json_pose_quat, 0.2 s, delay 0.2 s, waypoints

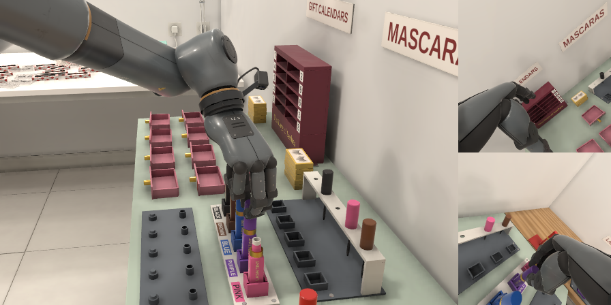R 547 -334 113, 0 2 -100, 34 -94 -1, 10, tips 16 33 123, 25 60 124, 6 60 124, -14 43 56. L 543 113 390, 0 0 -100, -100 0 0, 96, tips 17 13 122, 29 -106 123, 6 -107 125, -18 -107 121. Base. Camera 442 -925 448, 11 91 -39, 99 -12 0
{"right": {"position": [0.547, -0.334, 0.113], "rotation": [0.008, -0.985, -0.170, -0.002], "gripper": 0.010, "thumb": [0.016, 0.033, 0.123], "index": [0.025, 0.060, 0.124], "middle": [0.006, 0.060, 0.124], "ring": [-0.014, 0.043, 0.056]}, "left": {"position": [0.543, 0.113, 0.390], "rotation": [0.000, -0.707, 0.707, 0.000], "gripper": 0.096, "thumb": [0.017, 0.013, 0.122], "index": [0.029, -0.106, 0.123], "middle": [0.006, -0.107, 0.125], "ring": [-0.018, -0.107, 0.121]}, "base": [0.000, 0.000, 0.000]}

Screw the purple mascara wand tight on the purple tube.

{"right": {"position": [0.546, -0.333, 0.111], "rotation": [0.005, -0.998, 0.070, 0.005], "gripper": 0.000, "thumb": [0.018, 0.045, 0.119], "index": [0.025, 0.054, 0.122], "middle": [0.006, 0.054, 0.122], "ring": [-0.013, 0.042, 0.056]}, "left": {"position": [0.543, 0.114, 0.391]}, "base": [0.000, 0.000, -0.001]}
